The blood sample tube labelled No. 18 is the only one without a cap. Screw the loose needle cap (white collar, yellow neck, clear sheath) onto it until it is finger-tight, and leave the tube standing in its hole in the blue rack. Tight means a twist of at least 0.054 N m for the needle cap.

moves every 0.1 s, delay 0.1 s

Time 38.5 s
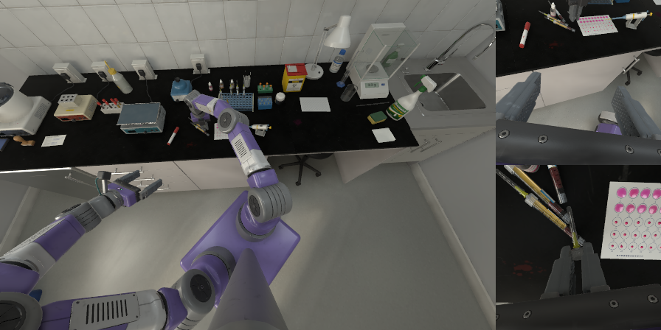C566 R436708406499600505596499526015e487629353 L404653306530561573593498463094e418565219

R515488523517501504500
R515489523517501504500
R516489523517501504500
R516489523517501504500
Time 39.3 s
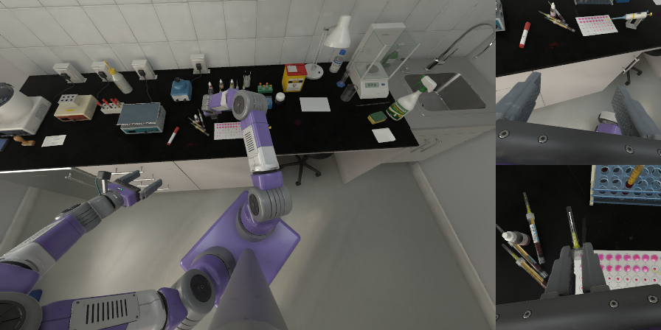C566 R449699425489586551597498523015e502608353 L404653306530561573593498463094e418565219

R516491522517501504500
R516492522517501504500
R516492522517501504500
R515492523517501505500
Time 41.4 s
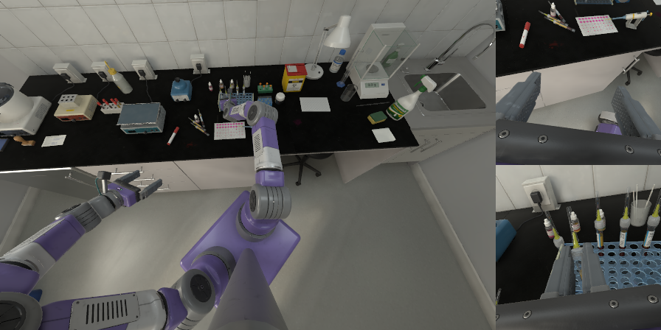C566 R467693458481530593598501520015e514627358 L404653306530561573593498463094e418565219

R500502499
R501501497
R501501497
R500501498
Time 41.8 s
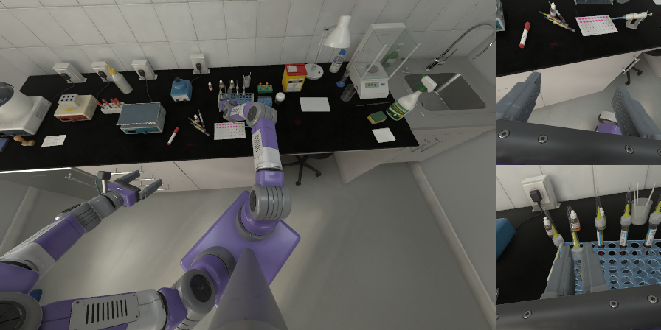C566 R467694458481530593598501520015e514628359 L404653306530561573593498463094e418565219

R500501498
R500501498501500500500
R501500500508500501500
R500501500515500503500
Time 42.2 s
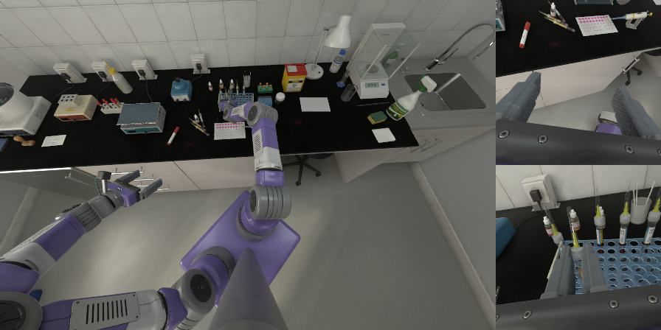C566 R467695457481530594598501520015e514628358 L404653306530561573593498463094e418565219

R500501500517500504500
R500500500517500504500
R500500500517500504500
R500501499516500503500
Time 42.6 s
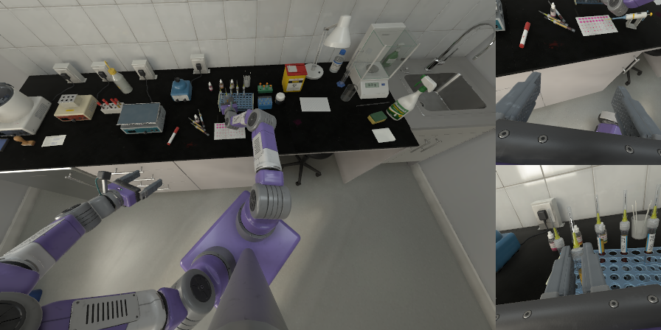C566 R467695457480507598598501520015e514639358 L404653306530561573593498463094e418565219

R500501500514500503500
R500501500512500503500
R500502500508500501500
R499502501
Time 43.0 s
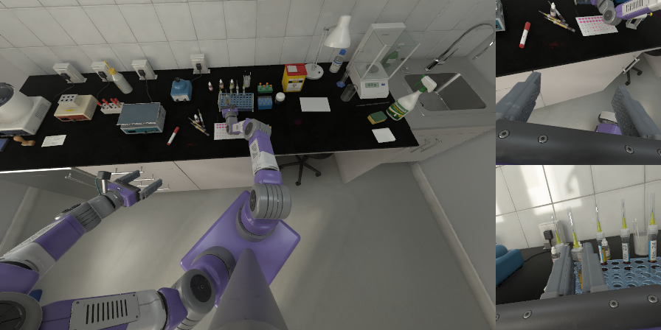C566 R467695457480485597598501520015e510652356 L404653306530561573593498463094e418565219

hold
R500501500
hold
hold
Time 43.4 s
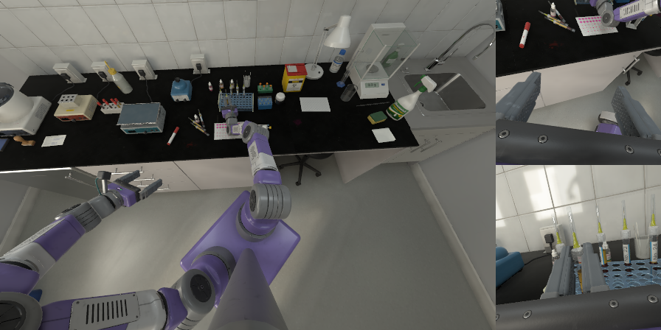C566 R467696457480482596598500520015e509655356 L404653306530561573593498463094e418565219

hold
R500501500499500500512
hold
hold
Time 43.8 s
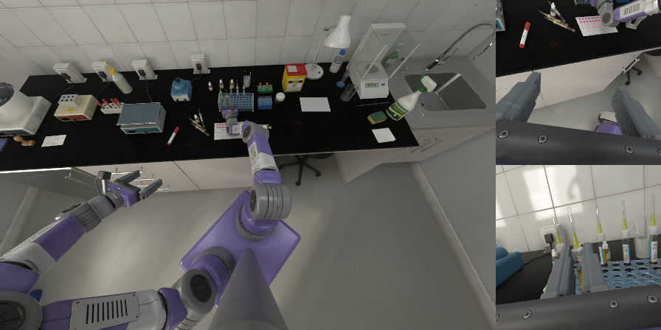C566 R467696457480482596598500520015e509655356 L404653306530561573593498463094e418565219

hold
R500500501
R500504502495500499500
R499510503489500498500
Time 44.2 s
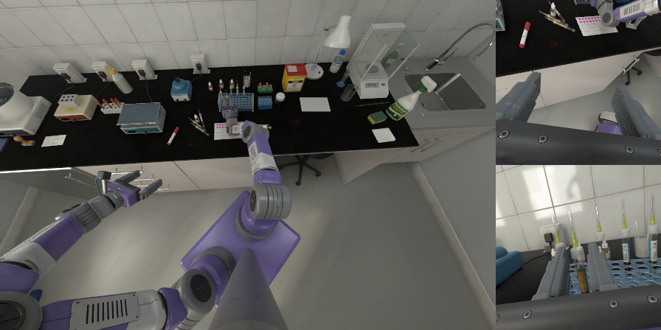C566 R467696457480483597598500520027e509655356 L404653306530561573593498463094e418565219

R500512503485500497500
R499513503485500496500
R499511503486500496500
R499510502488500497473
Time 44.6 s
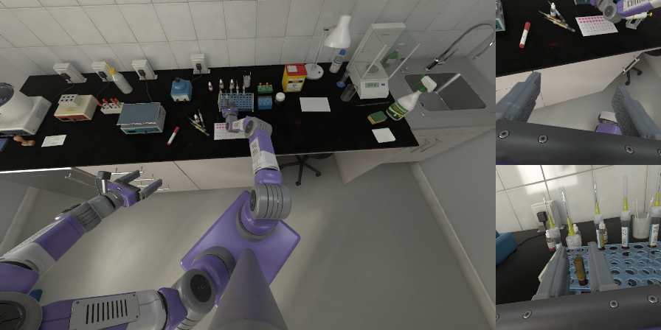C566 R467702459480505598598500520027e511648357 L404653306530561573593498463094e418565219

R499506501493500499500
hold
R500501500
hold
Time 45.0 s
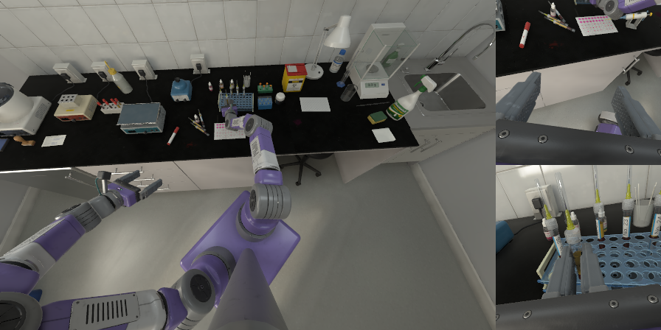C566 R467704459480514597598500520011e511645358 L404653306530561573593498463094e418565219

hold
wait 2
R500489500
R500477500e503477503
R500470500e504470502
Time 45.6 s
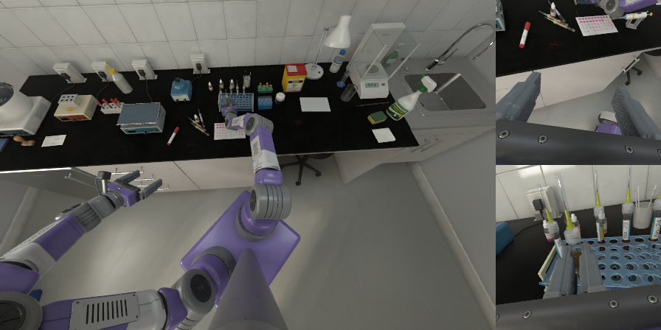C566 R467701459480514597598500520011e512644358 L404653306530561573593498463094e418565219

R500469499
R499469499
R496471495
R487476482500498500500
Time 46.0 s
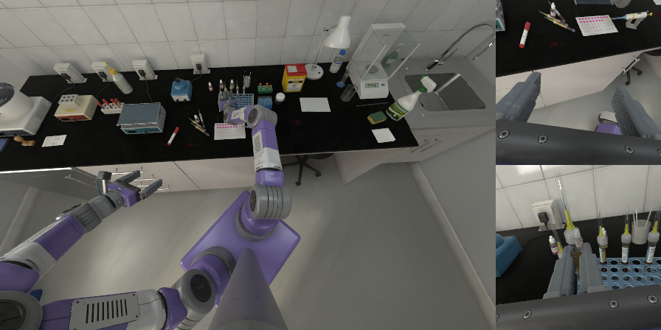C566 R466688459480514597598500520011e514632359 L404653306530561573593498463094e418565219

R478482469500497500500
R473486461500497500500
R471487458500496500500
R469487458500496500500
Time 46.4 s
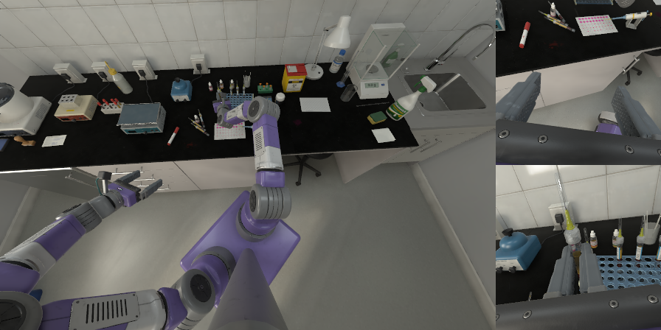C566 R457680445476514596597500524011e515621358 L404653306530561573593498463094e418565219

R469488457500496500500e488482495
R469490456500496500500e486485495
R470491456500496500500e486488495
R469493457500496500500
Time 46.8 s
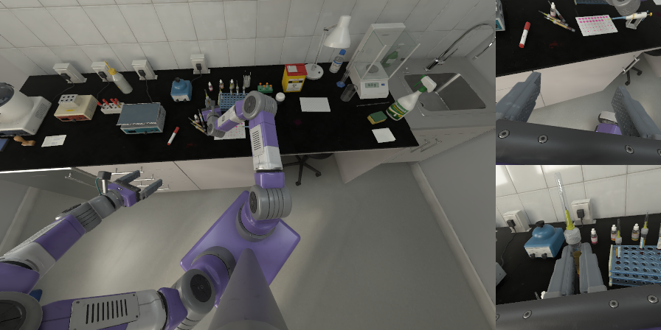C566 R443675426470514594595500530011e511612356 L404653306530561573593498463094e418565219

R469495456500496500500 L500500500499498498500
R469498455500496500500 L500500500495491489500
R469499455500496500500 L500500500492482479500
R470500456500496500500 L500500501490478474500
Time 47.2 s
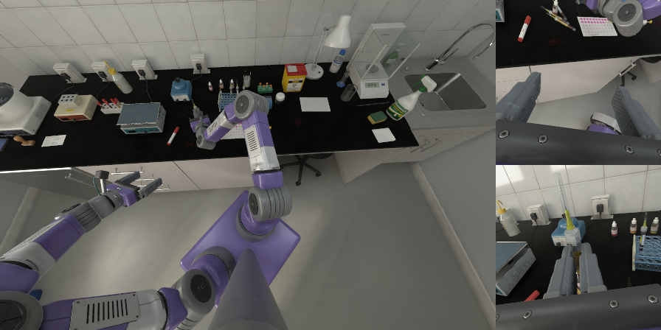C566 R430673406464514592593500536011e503610354 L404653306530562573595485473094e418564219

R470500456500496500500 L500500500489478473500
R470500455500497500500 L500500500489478473500
R470500455500497500500 L499499501489479476490
R470500455500496500500 L494495506487486487500
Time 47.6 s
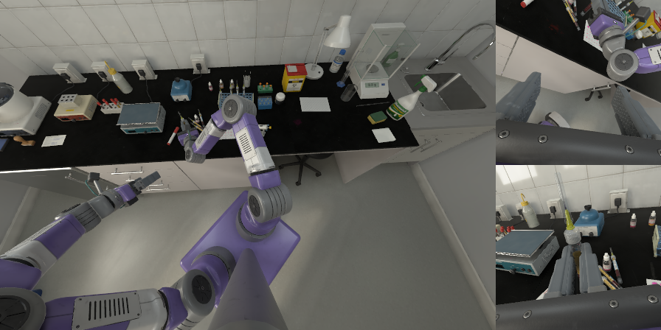C566 R416673386460514590591500541011e493612352 L404653306530561573584447510094e419564220

R470500456500496500500 L488491513486495500479
R470500456500496500500 L485488517484500506500
R470500455500496500500 L482487518483500507477
R470500455500496500500 L481486517482499507500
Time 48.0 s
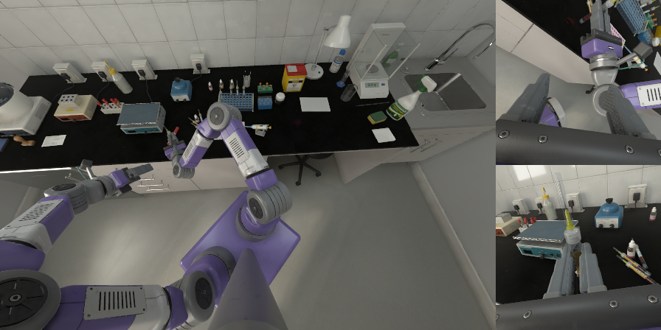C566 R403673366454515588589500546011e480616347 L398648311526576560582451528066e422563226

R470500455500496500500e468508480 L482486517482499507489
R471500455500496500500e468507477 L482485517482499508500
R471500455500496500500 L482486517482500508490
R472500457500496500500 L482488516482500507500
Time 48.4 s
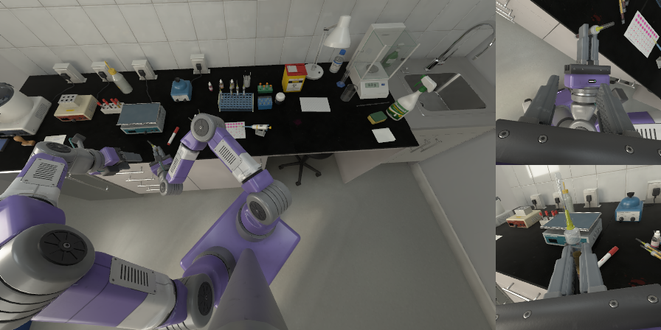C566 R392673349450515585586500551011e466620339 L391643318517590540586467538050e427565240

R475500461500496500500 L482492516483500507492
R481500470500497501500 L484502515483500507500
R486500479500498500500 L486511513484500507500
R493500489 L490518509487500506500
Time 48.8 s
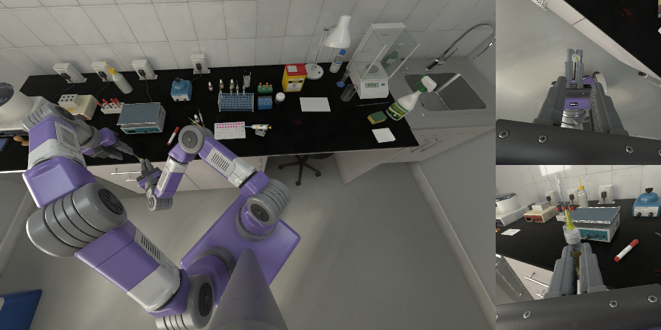C566 R381673333446514583584500555011e456623330 L384640325506599514589488544032e428575259

R498500497500499500500 L493519505491500504500
R500500500 L497512502
L499504500499500501497
hold
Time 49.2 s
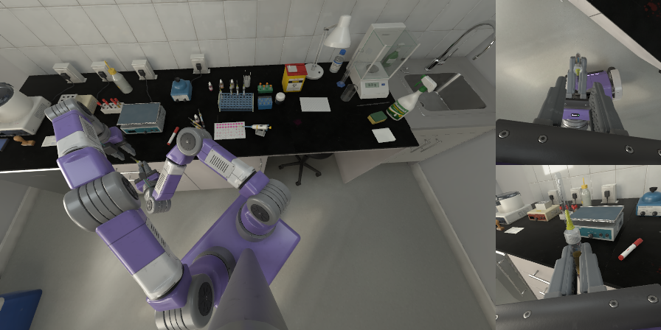C566 R379673330444514582583500556011e454624328 L381647327500600500589500545032e427585268

hold
hold
hold
hold
L500510500
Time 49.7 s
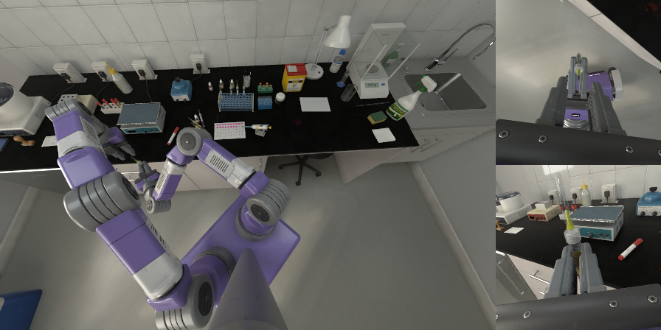C566 R379673330444514582583500556011e454624328 L381647327500600500589500545029e427585268

L500521500
L500528500500500500497
L500528500
L500525500
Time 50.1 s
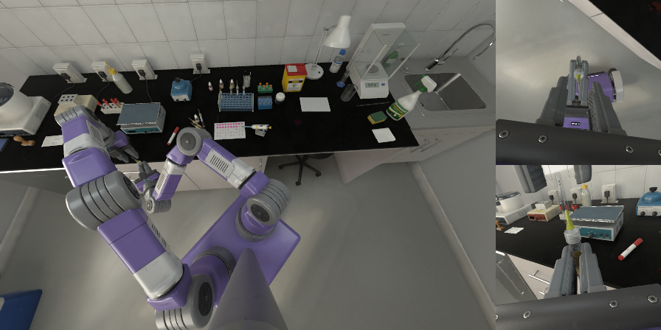C566 R379673330444514582583500556011e454624328 L381654327500600500589500545029e427586269

L500519500
L500515500
L500512500
L501508500
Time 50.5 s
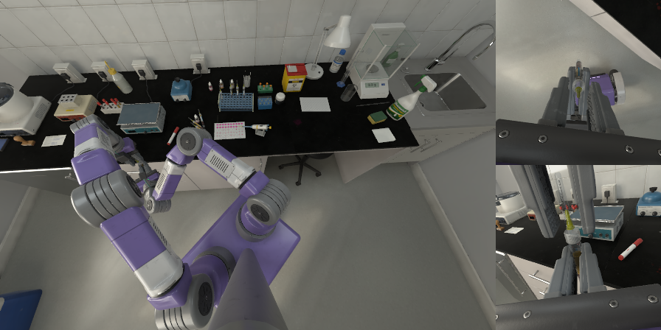C566 R379673330444514582583500556011e454624328 L381663327500600500589500545026e427587271

hold
L500500500
L500499500500500500495
L500500500
hold
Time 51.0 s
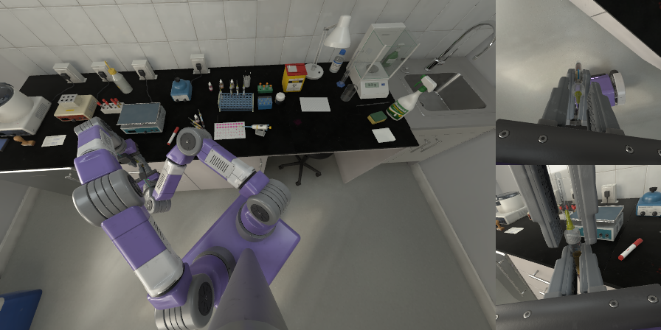C566 R379673330444514582583500556011e454624328 L381665327500600500589500545026e427588271

L500501500
L500500500500500500495
hold
L500500500500500500495
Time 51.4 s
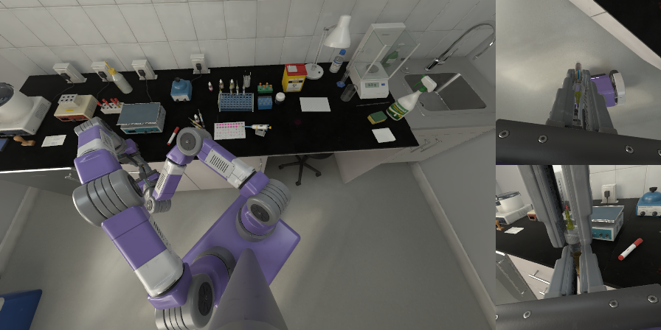C566 R379673330444514582583500556011e454624328 L381666327500600500589500545016e427588271

hold
hold
hold
R500500500500498500500 L500500500500522500495
R499500500500496500500 L500500500500545500500
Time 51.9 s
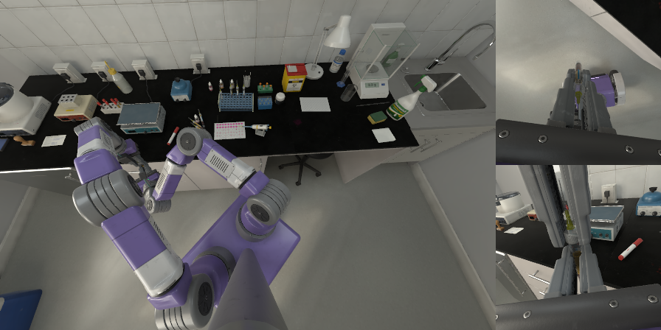C566 R379673330444514582583500556011e454624328 L381666327500600500589500545015e427588271

R499499500500496500500 L500500500500553500500
R500500499500496500500 L500500500500553499500
R500500499500495500500 L500500500500553499500
R499500500500495500500 L500500500500553500500
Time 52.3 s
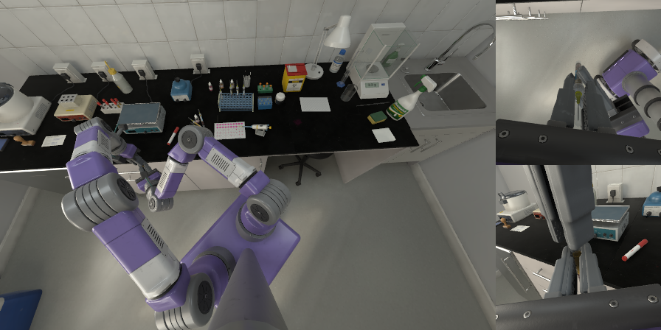C566 R379673330440514579579500561011e456622330 L381666327500600500597500474015e423587268

R499499500500495500500 L500500500500553500500
R500499499500495500500 L500500500500553500500
R500500499501495500500 L500500500500553500500
R500500500501495500500 L500501500500553500500
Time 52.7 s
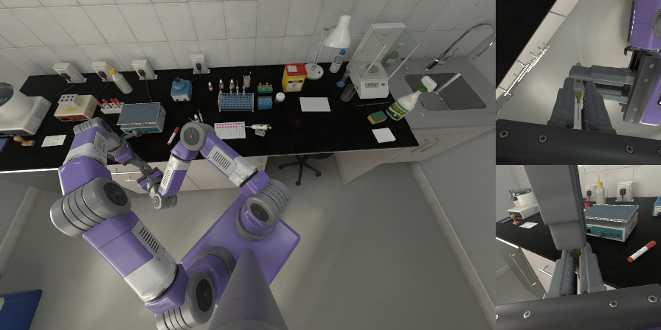C566 R379673329434514574574500567011e458621332 L381665327500600500548500412015e419588266

R499500500500495500500 L500500500500553500500
R499499499500496500500 L500500500500553500500
R500500499500496500500 L500500500500553500500
R500500500500495500500 L500500500500553500500
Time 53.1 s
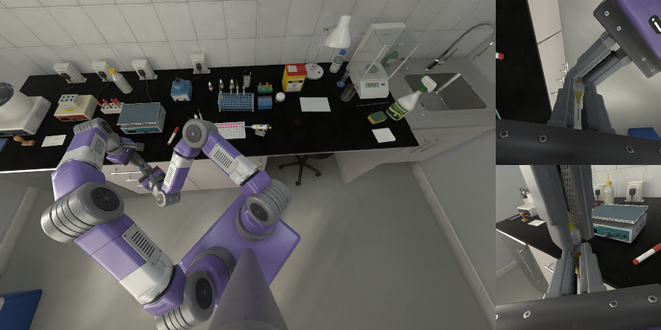C566 R378673329429514569570500571011e460619333 L381665327500600500480500402015e415588263

R500500500500495499500 L500500501500553500500
R500499500500495500500 L500500500500553500500
R499500499500495500500 L500500500500553500500
R499500499500495500500 L500500500500553501500
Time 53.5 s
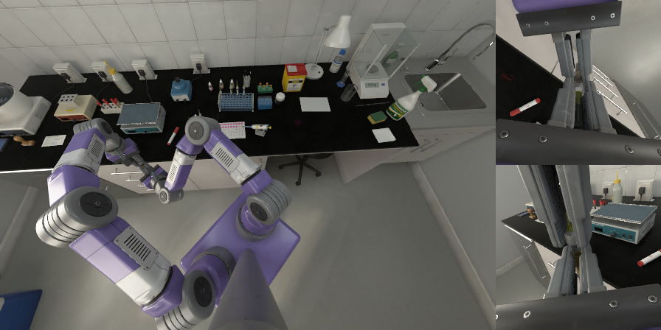C566 R378672329424514563564500577011e462618335 L381665327500600500411500455015e412590261

R500500500500496500500 L500500500500554500500
R500499500500496500500 L500500500500554500500
R499500499500495500500 L500500500500553500500
R500500499500495500500 L500500500500553500500
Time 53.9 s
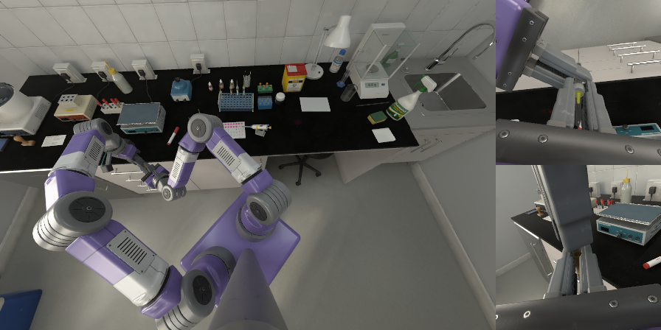C566 R378672329420514558559500581011e465616337 L381665327500600500406500534015e409591259

R500500500500495500500 L500501501500553500500
R500500500500495500500 L500500501500553500500
R500500499500495500500 L500500500500553500500
R500499499500495500500 L500500500500553500500
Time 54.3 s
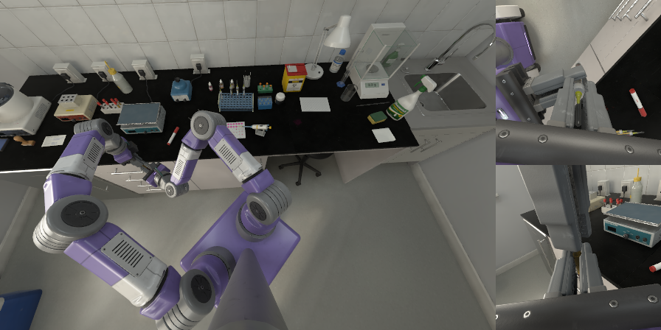C566 R378672329416514552552500585011e467615339 L381666327500600500459500591015e406593258

R500499499500495500500 L500500500500553500500
R500500499500496500500 L500500500500553500500
R500500499500496500500 L500501500500553500500
R499500499500495500500 L500501500500553500500
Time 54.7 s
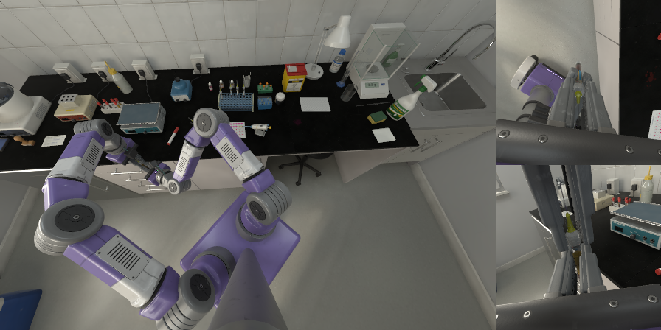C566 R378672329412514546546500589011e470614340 L381665327500600500537500593015e403595257

R499500499500494500500 L500500500500554500500
R500500500500495500500 L501500500500550500500
L501500501500531500500
L500500500500512500500
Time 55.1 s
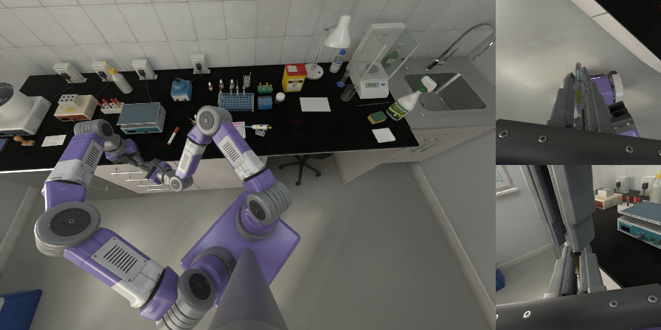C566 R378672328409514540540500592011e472613342 L381666327500600500591500540015e401598255

R500500499501499500500
hold
hold
L500500501500500500519
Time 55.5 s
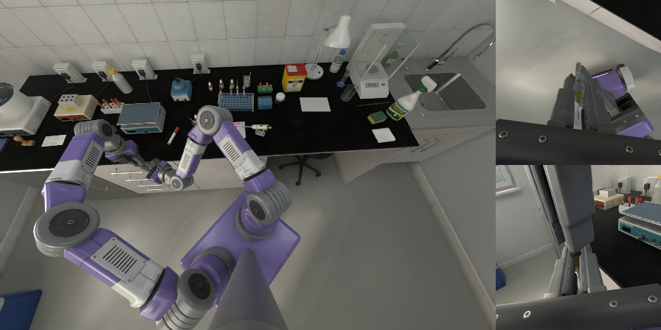C566 R378672328409514539539500592011e472613342 L381666327500600500595500531015e401598255

hold
hold
hold
hold
hold
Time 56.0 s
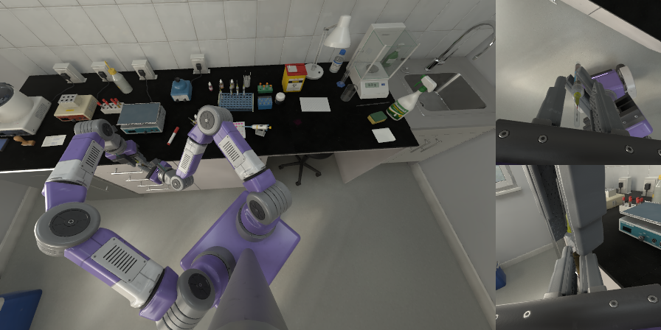C566 R378672328409514539539499592011e472613342 L381666327500600500595500531034e401598256

L500498500500499500500
L500489499500498500500
L500477499500496500500
R500499500 L500466500500494500500
L501462499501492500500
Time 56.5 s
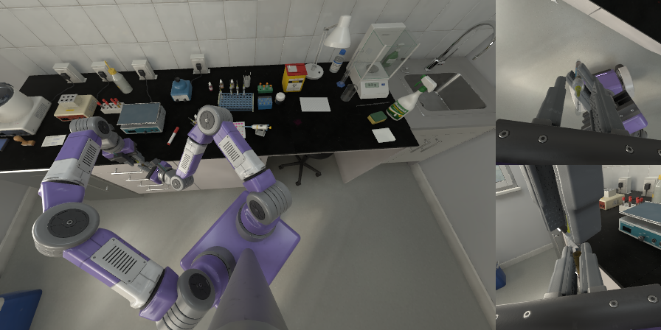C566 R378672328409514539539499592011e473613342 L381661327500600500594500534034e402596255

L502467492504493503500e502479481
R501500502 L503474484508495507500e499469462
R505500510500502500500 L504483476512496509500e502463449
R511500522500505500500 L506489473514497510500e508463445
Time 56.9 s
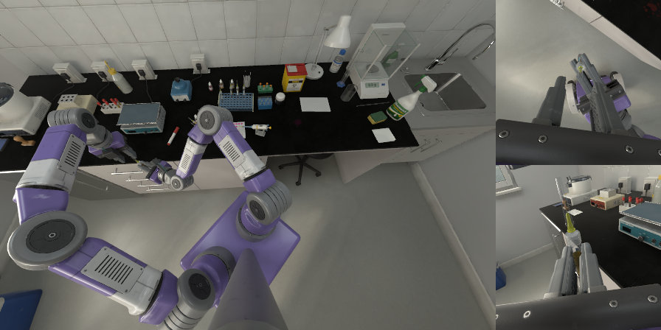C566 R378672328409514539539500592011e473613342 L381647324495600506590502543034e403587247

R519500535500507500500 L507492473513498511500
R523500544500508500500e521492510 L507492474513499511500
R525500548500509500500e523491510 L507492473514499511500
R526500549500510500500e523494510 L507491472514498511500
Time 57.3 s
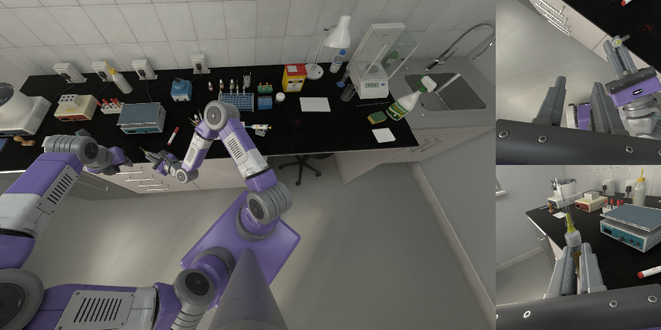C566 R385672342413514547547500588011e479611346 L384642312478594526588507547034e409571224

R527500549500510500500e523495509 L507491472513498511500
R527500550500510500500e523495508 L507492473513498510500
R527500550500510500500e522496507 L506493477511499509500
R527500549500510500500e521496506 L505494482509499507500
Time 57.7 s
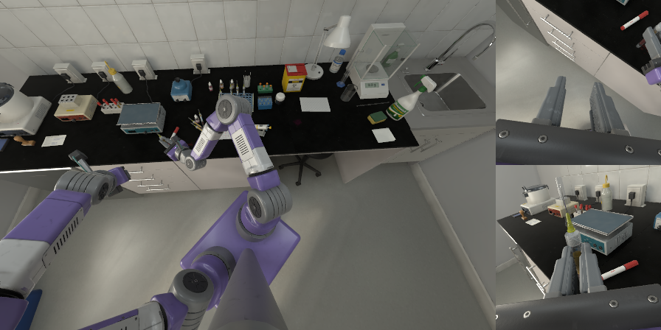C566 R396672361420514558558500581011e490608350 L386638302463583542585511551034e425561207

R528500548500510500500e520496505 L503497490505499504500
R530500548500510500500e519497504
R530500548500510500500e517497503
R531501547500510500500
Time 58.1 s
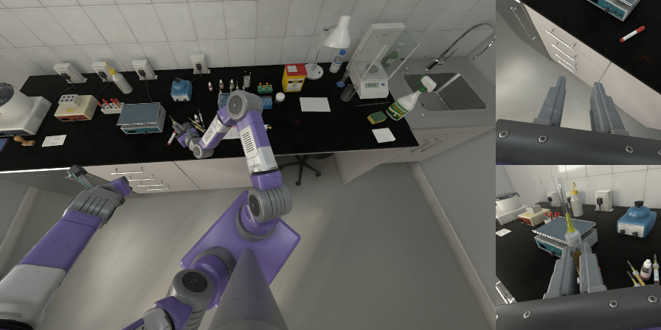C566 R410672386431514571571500570011e499607352 L388636295456574551583513554034e433558202

R532500546500510500500
R532500546500510500500
R532500546500510500500 L500500500
R532501546500510500500
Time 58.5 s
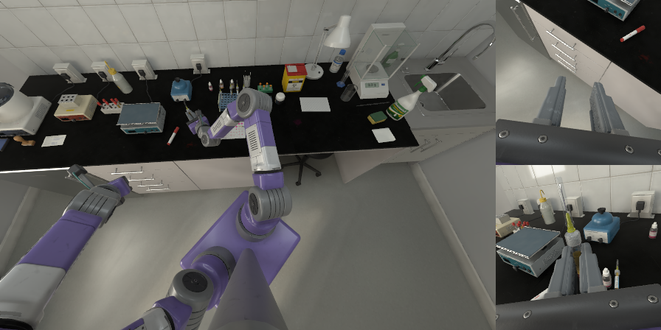C566 R422672403440514579580500560011e506607353 L388636295456574550583513554034e433558202

R533504545500510500500
R534507544500511500500
R534509543500511500500e505511504
R534511542500510500500e503513504
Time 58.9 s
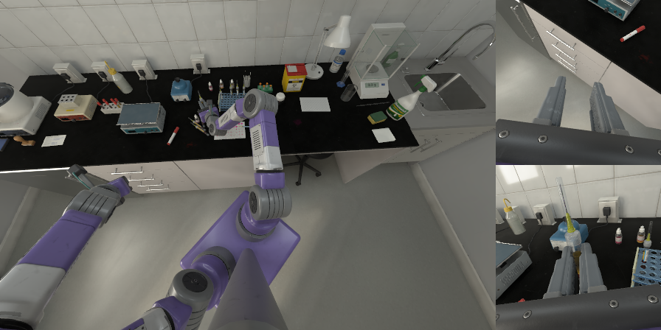C566 R438674426455514588589500545011e511610355 L388636295456574550583513554034e433558202

R535513541500511500500
R535515540500511500500
R533514538500510500500
R531514535500509500500
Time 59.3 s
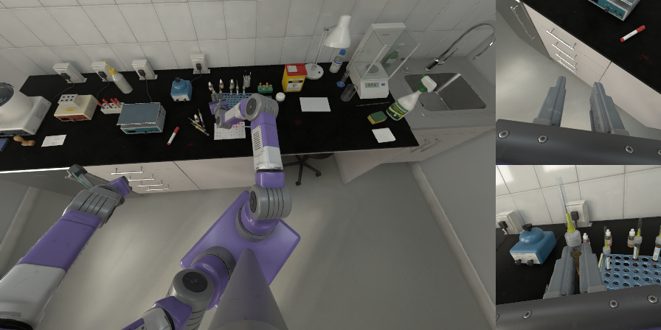C566 R454679444470514594595500531011e513617357 L388636295456574550583513554034e433558202

R524514527500507500500
R516515519500504500500
R511516513500502500500
R508515510
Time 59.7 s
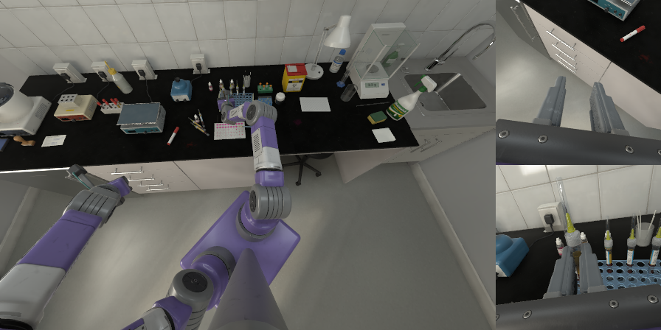C566 R464686457480514597598500520011e513627358 L388636295456574550583513554034e433558202

R504509505
R501503501
hold
hold
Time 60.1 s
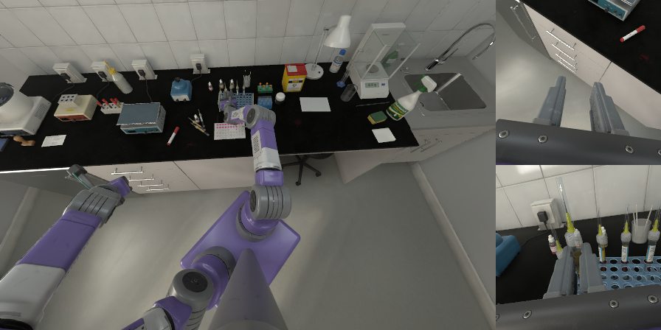C566 R467690459480514597598500520011e513631359 L388636295456574550583513554034e433558202

hold
R500503500
R500507500
R500508500
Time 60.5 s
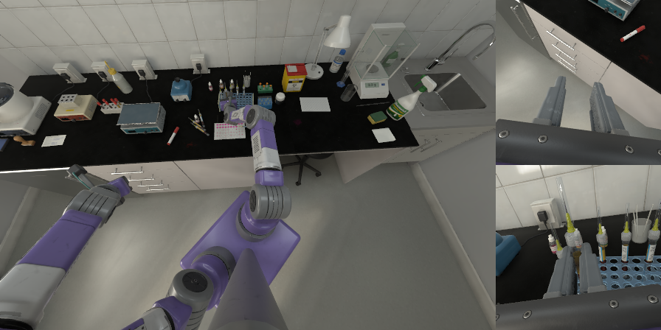C566 R467691459480514597598500520011e513632359 L388636295456574550583513554034e433558202

R500507500
R500505500
hold
hold
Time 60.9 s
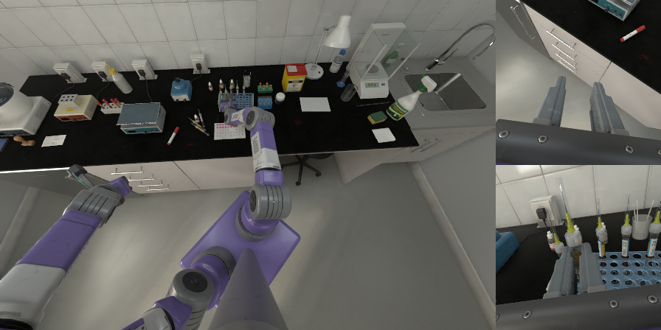C566 R467693459480514597598500520011e512634359 L388636295456574550583513554034e433558202

hold
R500505500
R500511500
R500514500
R500512500
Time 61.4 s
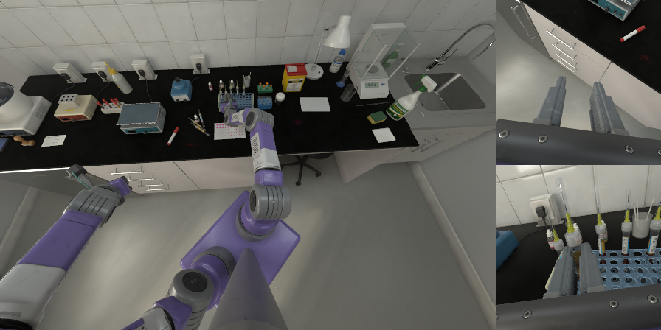C566 R467696459480514597598500520011e512637359 L388636295456574550583513554034e433558202

R500507499
hold
R500500500
hold
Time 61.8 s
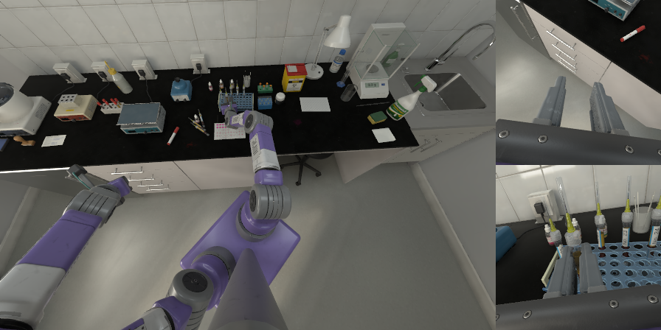C566 R467699459480514597598500520011e511640358 L388636295456574550583513554034e433558202

R500501500
R500505500
R500509500
R500511500
R500510500
